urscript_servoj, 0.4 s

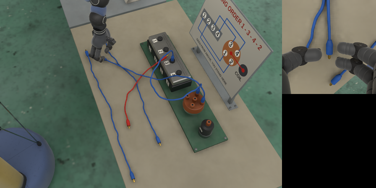R joints 73 8 118 104 69 -23 11, 390 -684 41, 0 1 -100, -83 55 1, 24, tips 0 -24 158, 15 23 160, -15 23 160. Torso joints 930. Base. Camera -581 -921 1251, 52 2 -85, 3 -100 -1
servoj([1.2655, 0.1316, 2.0679, 1.8200, 1.2086, -0.4015, 0.1982])
rq_move(214)
set_thumb([0.000, -0.024, 0.158])
set_index([0.015, 0.023, 0.160])
set_middle([-0.015, 0.023, 0.160])
set_torso([0.930])
set_base([0.000, 0.000, 0.0000])

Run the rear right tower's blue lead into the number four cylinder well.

servoj([1.2198, 0.1357, 2.0957, 1.7631, 1.1807, -0.4308, 0.1955])
rq_move(225)
set_thumb([0.000, -0.022, 0.158])
set_index([0.015, 0.021, 0.160])
set_middle([-0.015, 0.021, 0.160])
set_base([0.000, 0.000, 0.0002])
